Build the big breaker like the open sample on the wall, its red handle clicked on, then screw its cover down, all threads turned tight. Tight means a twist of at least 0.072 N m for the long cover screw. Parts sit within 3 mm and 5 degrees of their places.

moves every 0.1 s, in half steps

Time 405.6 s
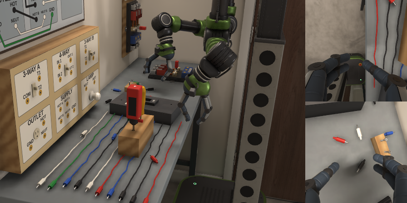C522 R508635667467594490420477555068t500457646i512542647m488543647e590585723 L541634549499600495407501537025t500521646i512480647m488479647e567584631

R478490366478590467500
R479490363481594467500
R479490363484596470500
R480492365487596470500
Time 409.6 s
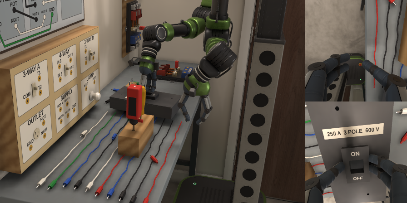C522 R500636612501600502535498594044t500470645i512531647m488531646e563574692 L541634549499600495407501537025t500521646i512480647m488479647e567584631

R505476513
R510456529
R521442567500498500500
R534442603
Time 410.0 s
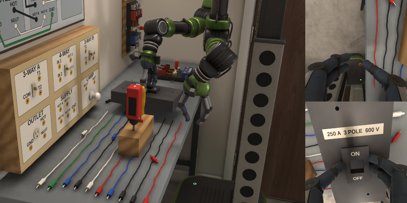C522 R501630618501600501534498594044t500470645i512531647m488531646e566576695 L541634549499600495407501537025t500521646i512480647m488479647e567584631

R542450633501498502500
R546458647501498502500
R547466653
R547472653503496501500
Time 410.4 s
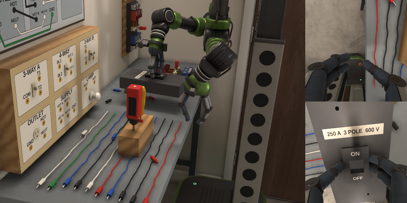C522 R508624642500600501533499594044t500470645i512531647m488531646e577583711 L541634549499600495407501537025t500521646i512480647m488479647e567584631

R547476653
R547478653
R548480655503498501500
R549480657503498501500
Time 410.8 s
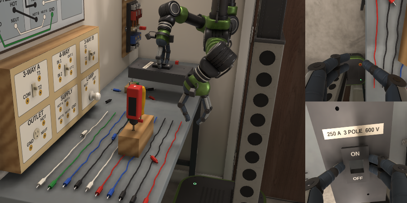C522 R516620667499600502532498595044t500470645i512531647m488531646e592585724 L541634549499600495407501537025t500521646i512480647m488479647e567584631

R549482657503496501500
R548482655
R548484655
R547484653503498501500
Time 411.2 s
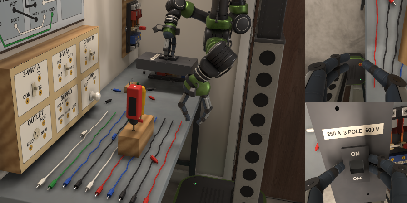C522 R523617692499600502531498595044t500470645i512531647m488531646e608583729 L541634549499600495407501537025t500521646i512480647m488479647e567584631

R547486653
R547488653503496501500
R547492656502494499500
R545502650501492497500
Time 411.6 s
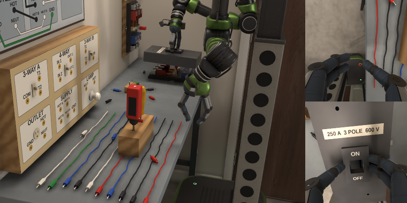C522 R531616718498600502528498596044t500470645i512531647m488531646e619581722 L541634549499600495407501537025t500521646i512480647m488479647e567584631

R538536626497492495500
R528570593497494495500
R516590554
R508584525501498497500
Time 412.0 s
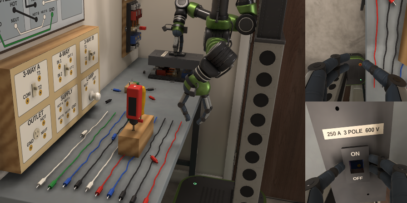C522 R535626732500600500525500597044t500470645i512531647m488531646e617581713 L541634549499600495407501537025t500521646i512480647m488479647e567584631

R505556509
R502528503
hold
R500500500
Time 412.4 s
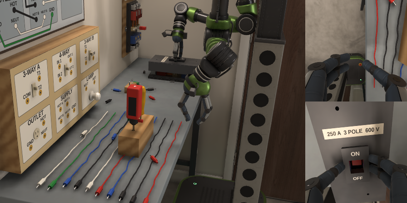C522 R536632733501600501525499597044t500470645i512531647m488531646e617581713 L541634549499600495407501537025t500521646i512480647m488479647e567584631

hold
hold
R502500499
R502502499
R502506499
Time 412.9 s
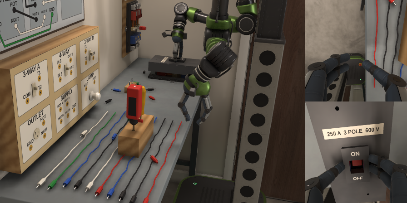C522 R536633733501600501525499597044t500470645i512531647m488531646e618581713 L541634549499600495407501537025t500521646i512480647m488479647e567584631

R500510500
R500510500
R500510500
R501510502
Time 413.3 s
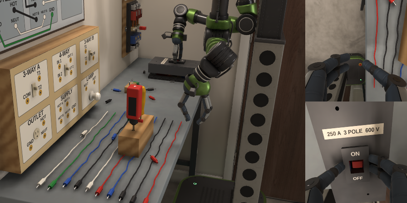C522 R535635733501600501525499597044t500470645i512531647m488531646e617581713 L541634549499600495407501537025t500521646i512480647m488479647e567584631

R503510501
R503510501
R502510499
R500510500
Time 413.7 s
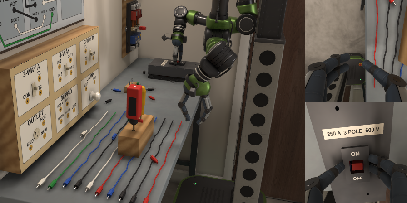C522 R536637733501600501525499597044t500470645i512531647m488531646e618581713 L541634549499600495407501537025t500521646i512480647m488479647e567584631

R500510500
R500510500
R503510501
R503508501
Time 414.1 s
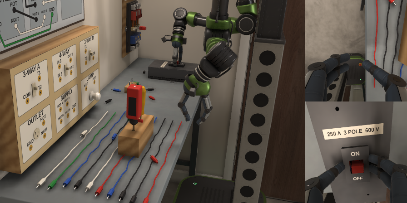C522 R535639733501600501525499597044t500470645i512531647m488531646e617581713 L541634549499600495407501537025t500521646i512480647m488479647e567584631

hold
hold
hold
R500502500t500516496i500486497m500486497 L497478499t500504500i500496500m500496500
Rt500505499i500495499m500495499 L490454499t500512500i500488500m500488500
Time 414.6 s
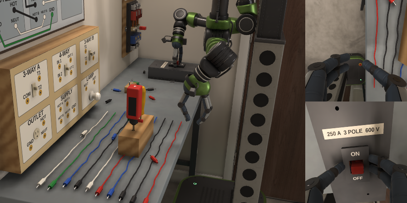C522 R536640733501600501525499597044t500470645i512531647m488531646e618581713 L541633549499600495407501537026t500522646i512479647m488479647e567584631

Rt500499500i500501500m500501500 L467422496500498500500t500520500i500480500m500481500
Rt500498500i500502500m500502500 L442404493503498501500t500516500
Rt500497500i500503500m500503500 L415396490503496501500
R502496499 L398398486505496501500
